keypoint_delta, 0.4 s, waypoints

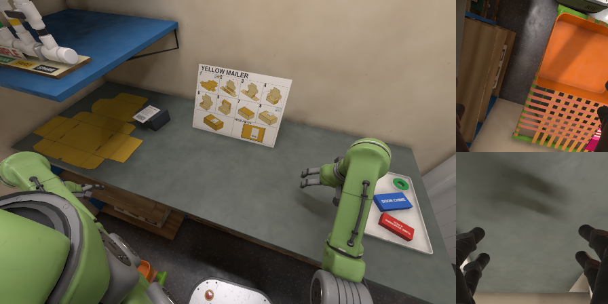R 324 569 332, 7 95 30, -97 0 24, 112, tips 18 -64 147, 18 64 147, -18 65 147, -18 -65 147. L -483 622 255, 0 100 0, -2 0 -100, 126, tips 18 90 136, 18 -90 137, -18 -90 136, -18 90 137. Base. Head 14 50. Camera 1469, 0 77 64, 100 0 0

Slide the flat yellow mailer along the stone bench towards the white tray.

R499501500500499500500499500t500499500i500500500m500499500r500500500 L499501500501500501501499501t500500500i500500500m500500500r500500500 B502499419 E499500
